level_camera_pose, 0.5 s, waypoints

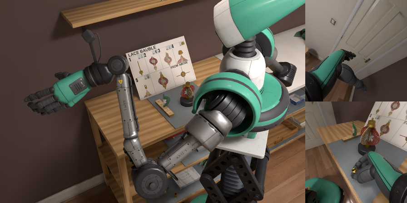R 254 1050 1311, -25 82 -51, -90 -1 44, 4, tips 15 30 125, 17 56 126, 7 44 66, -10 40 59, -21 39 53. L -328 434 664, -83 31 46, 45 -10 89, 96, tips 15 12 123, 21 -106 124, 4 -106 125, -13 -107 122, -28 -104 102. Base. Camera 1875, -4 60 80, 100 6 0
R564762578475582449410499544004t500500500i500500500m500500500r500500500l500500500 L418609416417531546545490589096t500500500i500500500m500500500r500500500l500500500 B500500500

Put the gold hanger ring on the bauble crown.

R561752580467582453417499556000t501505499i500494498m500500499r499502499l500502500
